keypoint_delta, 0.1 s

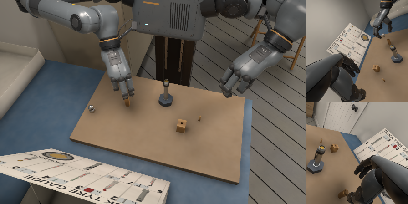R -109 586 486, 1 100 -1, 29 -1 -96, 51, tips 17 13 124, 27 80 125, 6 80 125, -13 40 67. L 213 490 402, -4 100 -2, 85 5 52, 44, tips 17 -16 124, 26 -77 125, 6 -77 125, -13 -40 67. Camera 726, -2 81 58, 100 3 0

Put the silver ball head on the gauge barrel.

R454517493505501497493501503t500500500i500500500m500500500r500500500 L500500500504500502496500498t500500500i500500500r500500499
